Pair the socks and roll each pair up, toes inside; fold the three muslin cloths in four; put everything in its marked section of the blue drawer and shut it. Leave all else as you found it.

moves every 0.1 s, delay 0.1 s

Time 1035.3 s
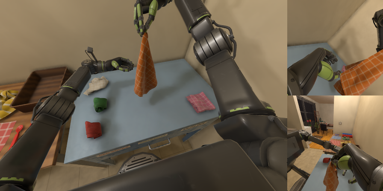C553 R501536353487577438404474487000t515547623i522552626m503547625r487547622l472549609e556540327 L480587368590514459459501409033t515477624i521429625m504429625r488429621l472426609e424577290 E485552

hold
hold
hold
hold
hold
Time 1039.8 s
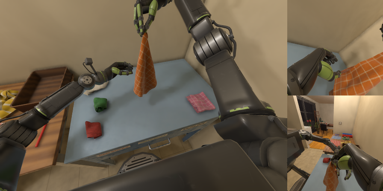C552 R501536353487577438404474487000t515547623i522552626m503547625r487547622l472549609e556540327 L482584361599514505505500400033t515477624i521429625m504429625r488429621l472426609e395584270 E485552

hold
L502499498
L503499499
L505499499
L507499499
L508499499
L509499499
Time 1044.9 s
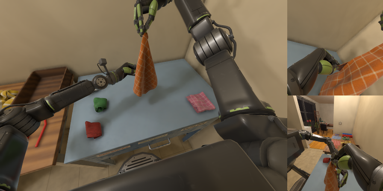C552 R501536353487577438404474487000t515547623i522552626m503547625r487547622l472549609e556540327 L497585360599514505505500400000t514455624i522449626m503455624r488453622l472451610e399576277 E485552

hold
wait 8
R501500498501500500500 L499498498500500501500
R502500498 L497496498500500503500
R503501498501501499500 L495494497500501505500
R505502499 L493493496500502506500
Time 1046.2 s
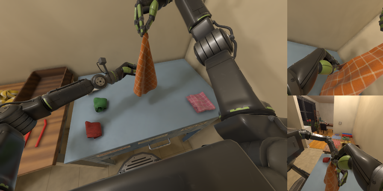C552 R502536353487578438404474487000t515547623i522552626m503547625r487547622l472549609e556540327 L496584360598517505505500400000t514455624i522449626m503455624r488453622l472451610e399573278 E485552

R507503499501502498500 L491492496499503509500
R508504499502503498500 L488490495499503511500e492467501
R509504500502503498500 L487488495499503512500
R510504500502503498500 L487488494499504514500t507460475
R510505500503503498500 L487488494499505514500
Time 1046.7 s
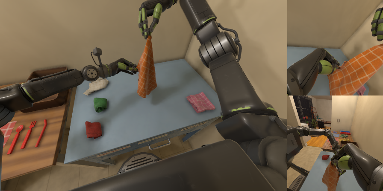C552 R506539354487580441403478491000t515547623i522553626m503547625r487547622l472549609e561542327 L490581358594535499500498400000t515454623i522448626m503455624r488453622l472451610e394558278 E485552

R509505500503503498500 L487487495499505514500i495528485
R508505500502503498500 L488487495499505514500
R507505500502503498500 L489487495499505514500
R506505500502503498500 L491488495499506514500
R505505499502504497500 L492488495499506513500
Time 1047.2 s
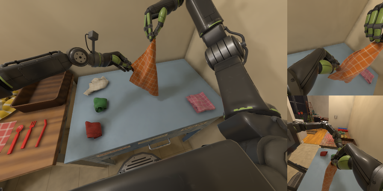C552 R511542355487583445402482496000t515547623i522553626m503547625r487547622l472549609e568544326 L483575355581558490491495401000t515453623i523448626m503455624r488453622l472451610e393546277 E485552

R505505499502504497500 L492488495499506513500
R505504499502503498500 L492487496499506514500
R505505499502503499500 L493488495499507514500
R505505500502503498500 L493488495499507513500
R504505500502504498500 L494489496500507513500
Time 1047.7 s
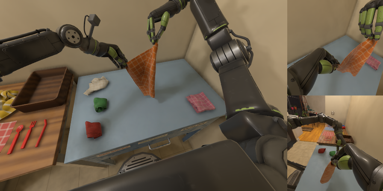C552 R513546356487585449401486502000t515547623i522553626m503547625r487547622l472549609e573547325 L478570353562576480481489402000t515450623i523446627m504457623r488453622l472451610e396537278 E485552

R503505499502504498500 L495489496501507512500
R503505499502503498500 L495489496501507512500e512484504
R502505499502503498500e507500498 L496489496501508512500e514484505
R502506499502504498500 L496489496501509512500
R501505499502504498500 L497489496501509512500
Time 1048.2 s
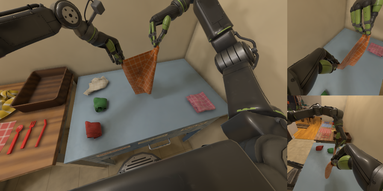C552 R515549356487587453401490508000t515547623i522553626m503547625r487547622l472549609e577548324 L474565351540588474471485406000t515449622i523446627m504457623r488453622l472451610e401528280 E485552

R501506499501504498500 L498490497501508511500t506466477
R501505499501503499500 L498492497501507509500
R501503499501502499500 L498493497501506508500
R500502499501502499500 L497493497501505506500m501505497
R499501499501502499500 L498496497501503504500
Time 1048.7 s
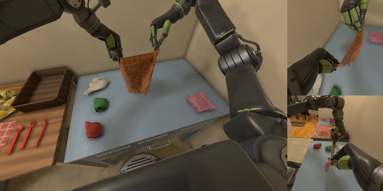C552 R516553357487589456401492514000t515547623i522553626m503547625r487547622l472549609e581549323 L472561350518594471461480410000t515448622i524445627m504459622r488453622l472451610e408522282 E485552

L499497498501502503500
R500499498 L499498498
hold
hold
R499499499
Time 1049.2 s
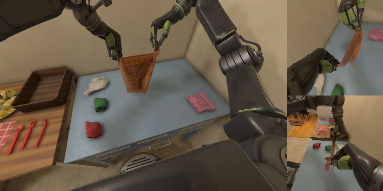C552 R516553357487589456401492515000t515547623i522553626m503547625r487547622l472549609e582550323 L472560350515595471460479411000t515447622i524445627m505459622r488453622l472451610e409521282 E485552

hold
R499499498
hold
hold
hold
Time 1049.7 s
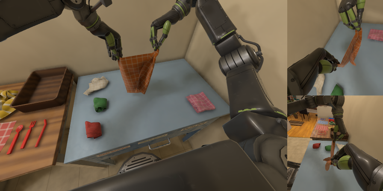C552 R516553357487589456401492515000t515547623i522553626m503547625r487547622l472549609e582550323 L472560350515595471460479411000t515447622i524445627m505460621r488453622l472451610e409521282 E485552

hold
R499499499 L498499498
hold
R499498499
hold
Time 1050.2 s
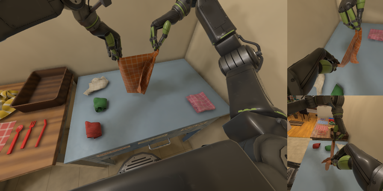C552 R516553357487589456401492515000t515547623i522553626m503547625r487547622l472549609e581550323 L472560350515595471460480411000t515447622i524445627m505460621r488453622l472451610e408521282 E485552

hold
hold
hold
hold
hold
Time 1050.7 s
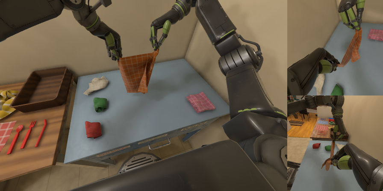C552 R516553357487589456401492515000t515547623i522553626m503547625r487547622l472549609e581550323 L472560350515595471460479411000t515447622i524445627m505460621r488453622l472451610e408521282 E485552

hold
hold
hold
hold
hold
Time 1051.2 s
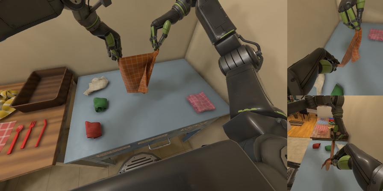C552 R516553357487589456401492515000t515547623i522553626m503547625r487547622l472549609e581550323 L472560350515595471460479411000t515447622i524445627m505460621r488453622l472451610e408521282 E485552

hold
hold
hold
hold
hold
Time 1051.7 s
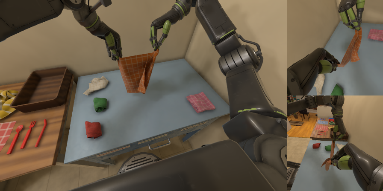C552 R516553357487589456401492515000t515547623i522553626m503547625r487547622l472549609e581550323 L472560350515595471460479411000t515447622i524445627m505460621r488453622l472451610e408521282 E485552

L499499498500501500500
R499500498 L499498498500503501500
L500497498500505501500
R499500498500501499500 L501497498501508501500
R499501497 L501497497501510502500
R499501497499501499500 L500496497500512503500
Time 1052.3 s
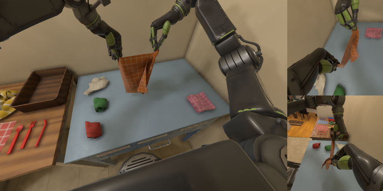C552 R516553357487589456401493515000t515547623i522553626m503547625r487547622l472549609e582550323 L472560349511595471452479415000t515447622i524445627m505460621r488453622l472451610e409522283 E485552

R499502497 L501494496500515504500
R499502497499502500500 L502494496501517504500e514498507
R499502496499502500500 L502494496501517504500
R499502496499502499500 L501494496501518504500
R499502496 L501494496500518504500
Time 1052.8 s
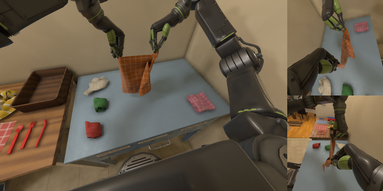C552 R516555356486588455402494518000t515547623i522553626m503547625r487547622l472549609e583551322 L473557348495596471431476432000t515447621i524445627m505460621r488453622l472451610e415521286 E485552

R498502497499501499500 L501494496500518504500
R499502497499501499500 L501494496501518504500
R499503497499502499500 L501494495501518504500
R499503496499502500500 L501494495501518504500
R498502496499501500500 L501494495501518504500
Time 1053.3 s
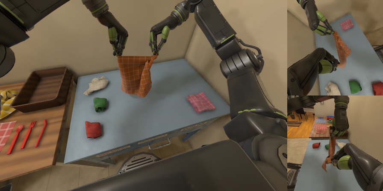C552 R515557355486587453402496521000t515547623i522553626m503547625r487547622l472549609e584553321 L473554347477595478413470461000t515447621i524445627m505460621r488453622l472451610e424522289 E485552

R498502496499502499500 L501494495501518504500e516497503
R498503496498502499500 L501494494502518503500e514494503
R498503496498502500500 L500494494502518503500
R497503496499502500500 L501494494502518503500
R498503496499502499500 L501494495502518502500
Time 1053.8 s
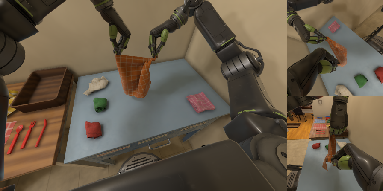C552 R514559353485586451403497524000t515547623i522553626m503547625r487547622l472549609e585554321 L473552345466593489407465488000t515447621i524445627m505460621r488453622l472451610e429520290 E485552

R498503496498502499500 L501495495502518502500
R497504495498502500500 L500495494502518502500
R497504495499502500500 L500494494502519502500
R497503496499503499500 L501495494502518502500
R497503496499503499500 L501495494502518502500
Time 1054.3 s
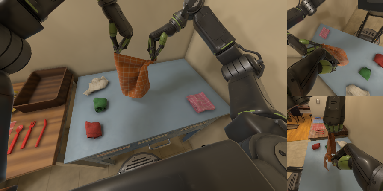C552 R513562352484585449404499528000t515547623i522553626m503547625r487547622l472549609e587556320 L474549344461592507411461521000t515447621i524445627m505460621r488453622l472451610e433519291 E485552

R498504495498502500500 L500494494501518502500
R497504495498502500500 L500494495501518502500e507495498
R497504496498502500500 L499495495502518501500e505491498
R497504496498502500500 L499495495502519501500e504492497
R496504495498503500500 L499495495501518501500e504496497
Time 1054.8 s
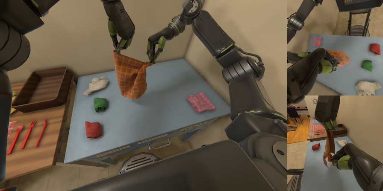C552 R512564350482583447405500531000t515547623i522553626m503547625r487547622l472549609e588558319 L475547343463590522422457546000t515446621i524445627m505460621r488453622l472451610e435517290 E485552

R496504495498503500500 L499495495501518501500e504497499
R497504495498502500500 L499495495501518501500e504495498
R496504495498502501500 L499494496501519501500e505493497
R496505495498503501500 L498494496500519500500e504495498
R496505495498503501500 L498495496500518500500
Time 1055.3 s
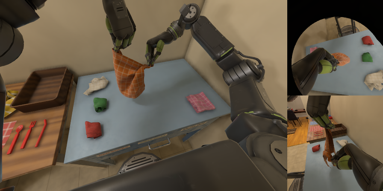C552 R510567348478580444407500536000t515547623i522553626m503547625r487547622l472549609e590560318 L475545342472589535444455569000t515446621i524445627m505460621r488453622l472451610e436513288 E485552

R496505495498502500500 L498495496501518500500
R496505495498502500500 L498495496501518501500
R496504496498502500500 L498495496500516501500e504496498
R497504496498502501500 L498495496500514500500e504492496
R498503496499502501500 L498495497500511500500e503494497
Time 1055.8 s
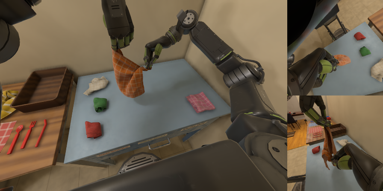C552 R508569346475578442408500540000t515547623i522553626m503547625r487547622l472549609e591562317 L476543341484589543468454583000t515446621i524445627m505460621r488453622l472451610e436512288 E485552

R499502497 L498496497500509501500
R498501498500501500500 L498497498500506501500
R498501498 L498498498501504500500
hold
hold
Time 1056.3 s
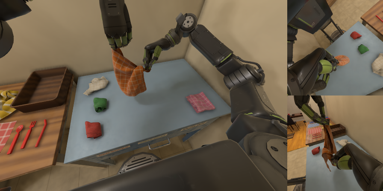C552 R507571346473577442409499542000t515547623i522553626m503547625r487547622l472549609e592563317 L475542341489588546479453586000t515446621i524445627m505460621r488453622l472451610e436510287 E485552

hold
hold
hold
hold
Rt506538475
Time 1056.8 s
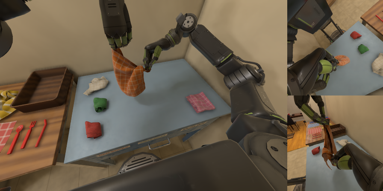C552 R507571346473577442409499542000t515547623i522553626m503547625r487547622l472549609e592563317 L476542341489588546479453586000t515446621i524445627m505460621r488453622l472451610e436510287 E485552

Rt504529483i497480491m502494496r500504501l499504501
Rt501502497i499500499m500510500r499515501l498511501
Rt499479501i500518500m500523500r500526502l499523500
Rt499473501i499519499r500518500l500519500
Rt500471501i498519497m500517499r501508498
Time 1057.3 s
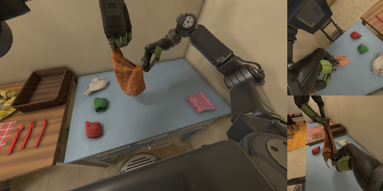C552 R507571346473577442409500542009t515538623i522562627m504562625r487566624l471565610e592563317 L475542341489588546479453586000t515446621i524445627m505460621r488453622l472451610e435510287 E485552

Rt500487500i499508499m500508500r501504498l502507499
Rt500497500i499502500l501504499
Ri500498501
hold
hold
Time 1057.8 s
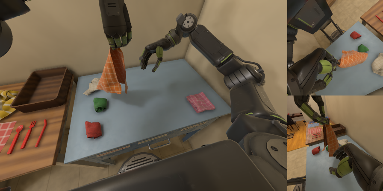C552 R507571346473577442409500542039t515520624i521574626m504573625r488573622l472575609e592563317 L475542341489588546479453586000t515446621i524445627m505460621r488453622l472451610e436510287 E485552

hold
hold
hold
hold
hold
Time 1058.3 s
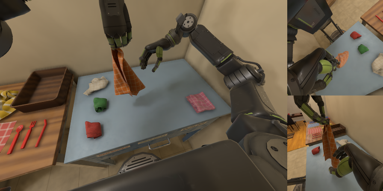C552 R507571346473577442409500542038t515520624i521573626m504573625r488573622l472575609e592563317 L475542341489588546479453586000t515446621i524445627m505460621r488453622l472451610e436510287 E485552

hold
hold
hold
hold
R501499500499501500500
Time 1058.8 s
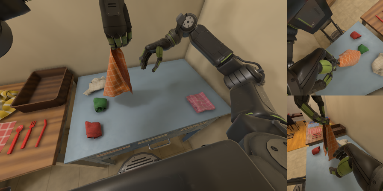C552 R507571346473577442409500542038t515520624i521573626m504573625r488573622l472575609e592563317 L475542341489588546479453586000t515446621i524445627m505460621r488453622l472451610e436510287 E485552

R503500501498502501500
R507501502497503502500
R509501503495505502500
R510502505494507503500
R511504505494508505500
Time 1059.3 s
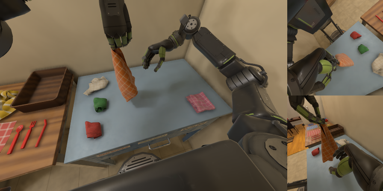C552 R510571347467572439412500548038t515520624i521573626m504573625r488573622l472575609e594564315 L475542341489588546479453586000t515446621i524445627m505460621r488453622l472451610e436510287 E485552

R511506504493510506500e516504488
R510507504492511507500e517506486
R507508503492512508500
R505509501493512508500
R503510499493512508500
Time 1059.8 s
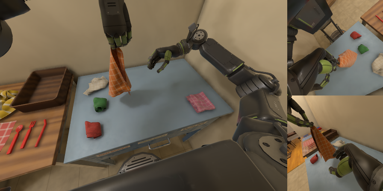C552 R515575350444557439425496566038t515520624i521573626m504573625r488573622l472575609e605569306 L475541341489588546479453586000t515446621i524445627m505460621r488453622l472451610e436510286 E485552

R502510499493512508500
R502510499493512509500
R502510499493513509500
R501511499493513508500
R501511498494512508500
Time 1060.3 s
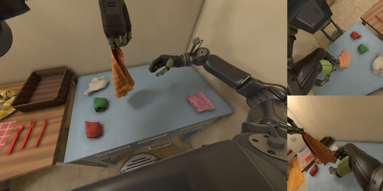C552 R515581351425540448441496581038t515520624i521573626m504573625r488573622l472575609e611572298 L475541341489588546479453586000t515446621i524445627m505460621r488453622l472451610e436510287 E485552

R501510498494512509500
R501510498493512509500
R501509499494511508500
R501509499495510507500
R500507498496508506500e502512488
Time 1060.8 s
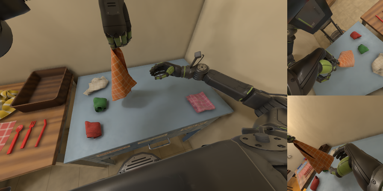C552 R516586352410522463461498592038t515520624i521573626m504573625r488573622l472575609e616575290 L475541341489588546479453586000t515446621i524445627m505460621r488453622l472451610e435510287 E485552

R500504498496506504500e500513490
R499503499497504503500
R499501499499503502500
R499500498
hold
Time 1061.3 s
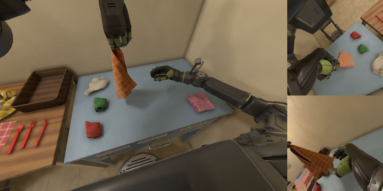C552 R516589352406514470470500595038t515520624i521573626m504573625r488573622l472575609e617580285 L475542341489588546479453586000t515446621i524445627m505460621r488453622l472451610e435510287 E485552

hold
hold
hold
hold
hold
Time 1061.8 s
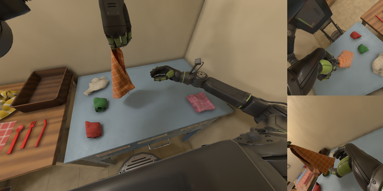C552 R516589352406514470470500595038t515520624i521573626m504573625r488573622l472575609e617580285 L475542341489588546479453586000t515446621i524445627m505460621r488453622l472451610e435510287 E485552

hold
hold
hold
hold
hold
